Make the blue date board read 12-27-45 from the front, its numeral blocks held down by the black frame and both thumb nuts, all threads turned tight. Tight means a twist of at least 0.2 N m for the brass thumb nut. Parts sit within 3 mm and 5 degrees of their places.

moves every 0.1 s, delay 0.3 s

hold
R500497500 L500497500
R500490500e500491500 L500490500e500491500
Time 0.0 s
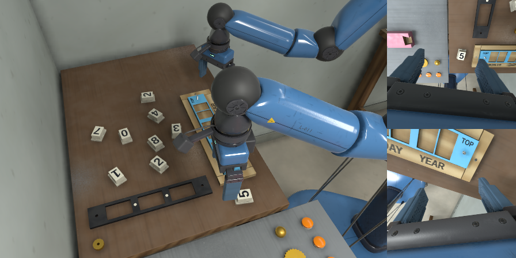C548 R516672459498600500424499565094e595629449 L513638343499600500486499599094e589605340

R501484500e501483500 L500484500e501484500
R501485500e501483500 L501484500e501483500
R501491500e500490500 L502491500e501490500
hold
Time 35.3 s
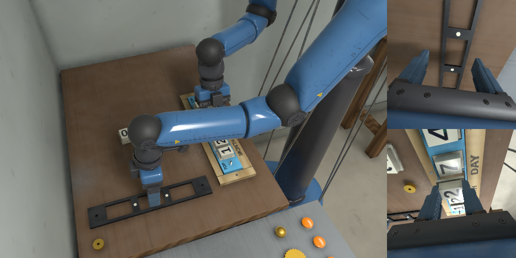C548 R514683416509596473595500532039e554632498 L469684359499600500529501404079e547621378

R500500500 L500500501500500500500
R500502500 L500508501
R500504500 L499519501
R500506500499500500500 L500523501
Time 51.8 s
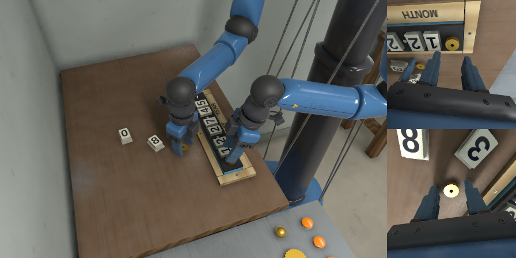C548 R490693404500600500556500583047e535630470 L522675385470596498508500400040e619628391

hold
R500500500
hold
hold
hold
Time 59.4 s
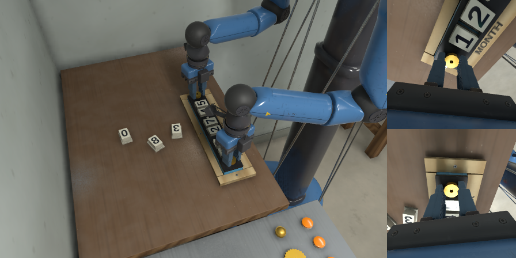C548 R501684456500600500595500532026e566630502 L525684386500600500591500542025e604632390

R499501500500558501500 L500500500500556500500
R500501500500558500500 L500500500500555499500
R500501500500558500500 L500500500500555499500
R500501501500558500500 L500500500500555500500
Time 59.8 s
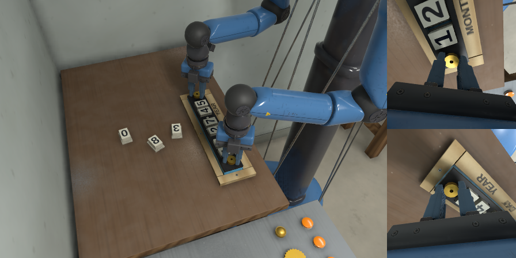C548 R501684456500600500585500447026e566630502 L525684386500600500591500460025e604632390

R500501501500558500500 L500500500500555500490
R500501501500559500500 L500500500500556500500
R500501501500559500500 L500500500500556500500
R500501501500558500500 L500500500500555500500
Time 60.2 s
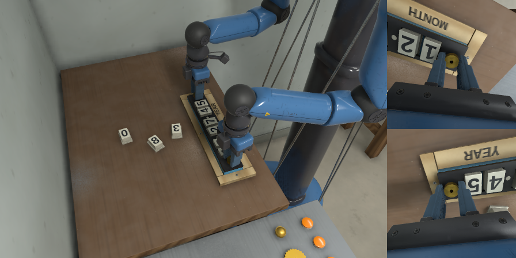C548 R501684456500600500512500401026e566630501 L525684386500600500530500405024e604632390

R500501501500558500500 L500500500500555500500
R500501501500558500500 L500500500500555500500
R500501501500558500500 L500500500500555500500
R500501501501558500500 L500500500500556500500
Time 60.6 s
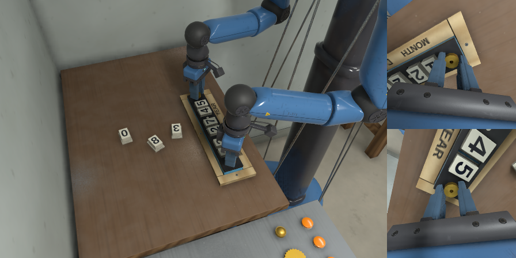C548 R501684456500600500423500437026e566630501 L525684386500600500439500421024e604632390

R501501501501558500500 L500500500500556500500
R501501501500559501500 L500500500500555500500
R501501501500554500500 L500500500500555500500
R501501501500533500500 L500500500500555500500
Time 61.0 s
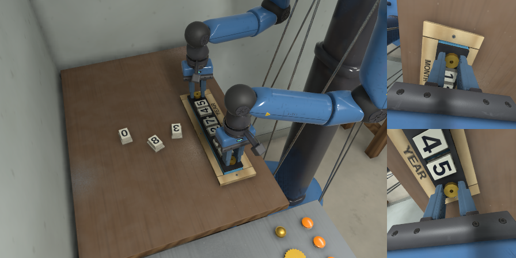C548 R501684456500600500400500509026e566630501 L525684386500600500401500484024e604632390

R500501501501511500500 L500500500500555500500
L500500500500556500500
L500500500500552500500
R500501500500500500500 L500500500500532500500
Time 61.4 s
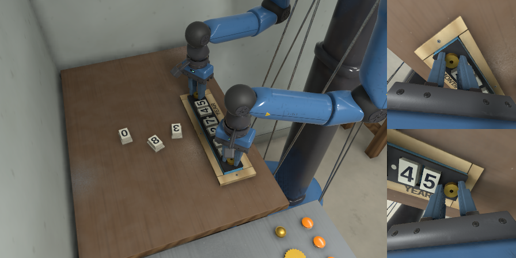C548 R501684456500600500425500566026e566630502 L525684386500600500422500563024e604632390

hold
hold
hold
R500501500500499500510 L500500500500500500510
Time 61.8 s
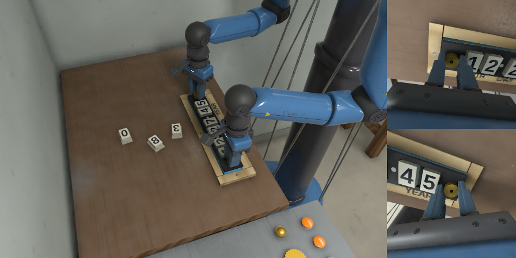C548 R501684456500600500426500567026e566630502 L525684386500600500472500596024e604632390

R500501501500499500507 L500500500500500500509
hold
hold
R500500500
hold
